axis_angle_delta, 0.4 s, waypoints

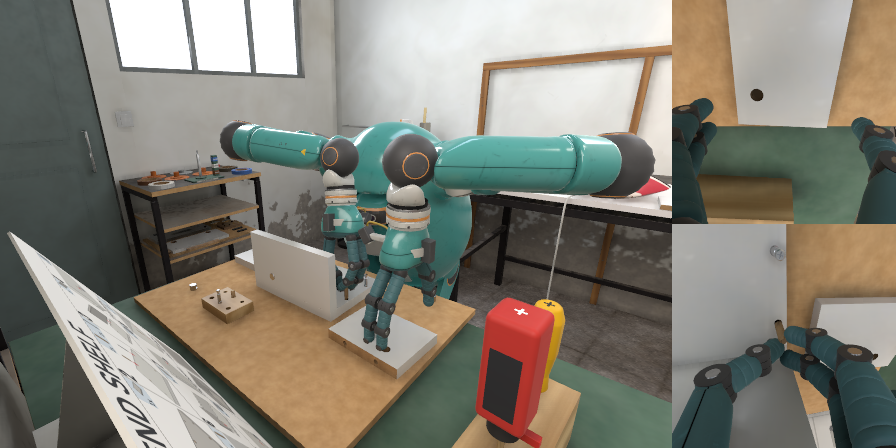R 425 167 70, 19 18 -96, -6 98 17, 0, tips 0 -8 145, 12 8 147, -12 3 145. L 463 323 82, 0 0 -100, -100 5 0, 122, tips 0 70 145, 12 -69 147, -12 -69 147. Base. Camera 874 567 391, -69 -64 -32, -67 74 -3

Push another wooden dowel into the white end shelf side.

right position: -0.1 0.0 -0.5; gripper: 0.0; thumb: 0.0 0.3 -0.2; index: 0.0 -0.7 -0.3; middle: 0.0 -0.1 0.0
left position: 0.0 0.0 0.0; rotation: -0.56 -0.32 0.76 0.2; thumb: 0.0 0.1 0.0; index: 0.0 0.1 0.0; middle: 0.0 0.0 0.0
